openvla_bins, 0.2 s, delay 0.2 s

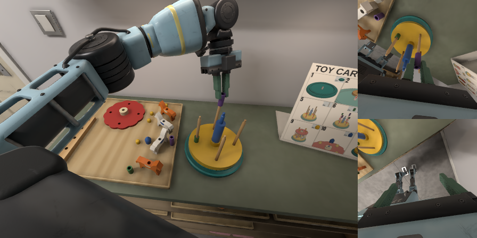R 304 83 95, 0 70 72, 92 28 -27, 110. L 138 -80 463, 15 90 42, 92 -29 28, 16. Base. Head 23 46. Camera 490, 0 -70 -72

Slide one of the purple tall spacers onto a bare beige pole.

128 128 128 128 128 128 255 128 130 130 128 128 128 18 128 128 128 128 128
